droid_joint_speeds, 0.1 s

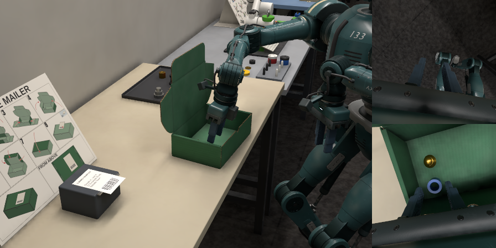R joints 86 -2 -90 61 75 -90 106, 548 32 77, 16 -12 -98, -69 -72 -2, 45. L joints 86 73 -77 132 95 -98 58, 332 276 143, 1 0 -100, -1 -100 0, 34. Torso joints 335. Base. Camera 973 1184 752, -25 -85 -46, -96 28 -1

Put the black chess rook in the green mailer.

[0.23, 0.60, 0.16, 1.00, 0.12, -0.34, 0.30, 0.56, 0.02, 0.00, 0.02, 0.00, 0.03, -0.02, 0.00, 0.69, -0.009, 0.000, 0.000, 0.00]
